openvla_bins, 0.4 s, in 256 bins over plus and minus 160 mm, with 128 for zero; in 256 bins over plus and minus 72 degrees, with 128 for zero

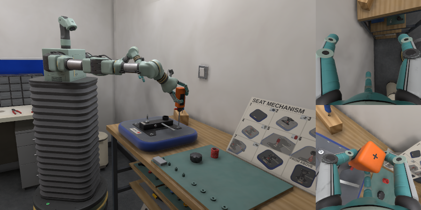R 131 -45 1210, 66 55 51, 53 13 -84, 44, tips 0 -38 146, 21 15 145, -25 11 145. L -94 -231 1821, 45 88 -14, -57 17 -80, 142, tips 0 82 147, 71 -41 147, -71 -41 147. Base. Camera 479, 3 -97 -24

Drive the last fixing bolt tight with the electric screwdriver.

126 99 132 129 131 128 52 128 128 128 128 128 128 128 128 128 128 128 128 128 128 128 255 128 128 128 128 128 128 128 128 128 128 128 128
